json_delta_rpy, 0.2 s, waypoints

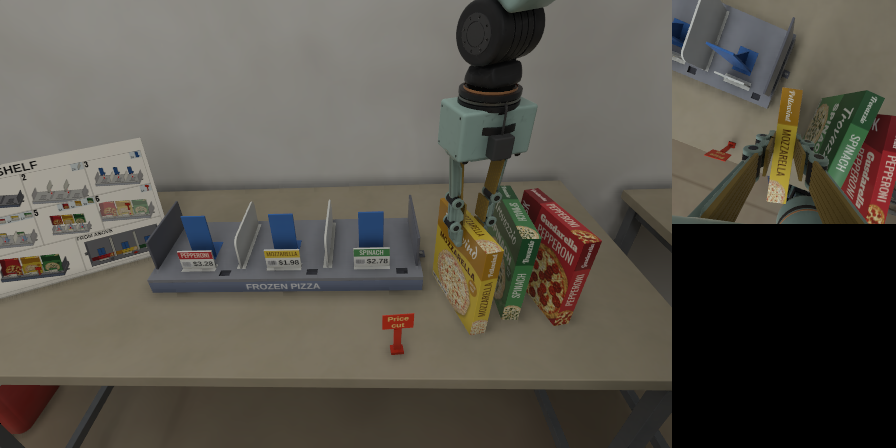R 321 -457 187, -1 0 -100, -96 -28 1, 32. Base. Camera 494 153 625, 10 -82 -57, -100 -8 -6

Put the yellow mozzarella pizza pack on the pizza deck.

{"arm": {"position": {"x": 0.0, "y": 0.0, "z": 9.0}, "grip": 0.17}, "base": {"forward": -0.2, "left": 0.0, "turn_left": 0.0}}
